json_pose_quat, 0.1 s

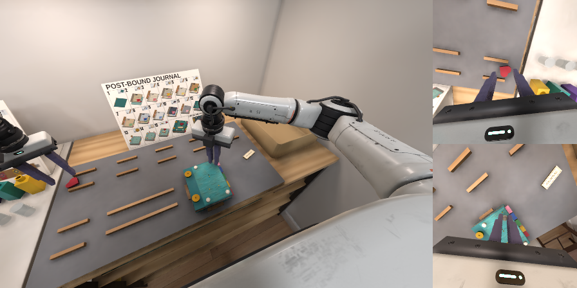R 464 -137 76, 0 -1 -100, -66 -75 0, 13. L 589 394 75, 0 0 -100, -36 93 0, 49. Base. Camera 145 -28 527, 64 -24 -73, -35 -94 0
{"right": {"position": [0.464, -0.137, 0.076], "rotation": [0.002, 0.935, -0.355, 0.001], "gripper": 0.013}, "left": {"position": [0.589, 0.394, 0.075], "rotation": [0.001, -0.184, 0.983, 0.000], "gripper": 0.049}, "base": [0.000, 0.000, 0.000]}

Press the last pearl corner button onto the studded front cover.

{"right": {"position": [0.468, -0.127, 0.072], "rotation": [-0.001, 0.935, -0.355, 0.003], "gripper": 0.006}}
